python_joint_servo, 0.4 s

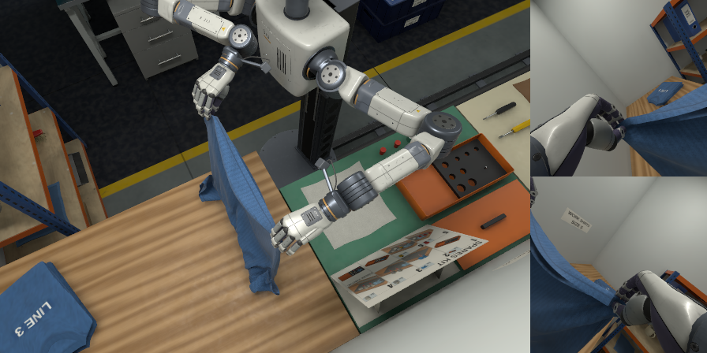R joints 114 10 -82 121 50 -94 94, 445 110 1282, 48 15 -87, 83 26 50, 0, tips 16 47 121, 20 62 126, 3 59 125, -13 53 122, -28 55 109. L joints 59 106 -43 102 112 -38 -11, 503 528 1283, 49 -7 -87, -86 12 -50, 0, tips 17 -45 122, 22 -60 125, 4 -59 125, -12 -53 122, -28 -55 109. Torso joints 762. Base. Camera 655 737 2201, -22 -36 -91, -81 58 -4
right.servo_j([1.988, 0.167, -1.429, 2.117, 0.864, -1.646, 1.644])
right.gripper.move(0.000)
right.move_thumb(0.016, 0.047, 0.121)
right.move_index(0.020, 0.062, 0.126)
right.move_middle(0.003, 0.059, 0.125)
right.move_ring(-0.013, 0.053, 0.122)
right.move_little(-0.028, 0.055, 0.109)
left.servo_j([1.022, 1.844, -0.747, 1.779, 1.954, -0.667, -0.187])
left.gripper.move(0.000)
left.move_thumb(0.017, -0.045, 0.122)
left.move_index(0.022, -0.060, 0.125)
left.move_middle(0.004, -0.059, 0.125)
left.move_ring(-0.012, -0.053, 0.122)
left.move_little(-0.028, -0.055, 0.109)
torso.move(0.762)
base.move(0.000, 0.000, 0.000)

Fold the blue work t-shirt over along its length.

right.servo_j([1.982, 0.166, -1.443, 2.125, 0.851, -1.644, 1.655])
right.move_thumb(0.019, 0.069, 0.109)
right.move_index(0.020, 0.041, 0.118)
right.move_middle(0.004, 0.050, 0.122)
left.servo_j([1.013, 1.851, -0.763, 1.785, 1.964, -0.641, -0.199])
left.move_thumb(0.019, -0.067, 0.110)
left.move_index(0.020, -0.042, 0.118)
left.move_middle(0.005, -0.050, 0.121)
torso.move(0.787)
base.move(0.000, 0.000, -0.001)
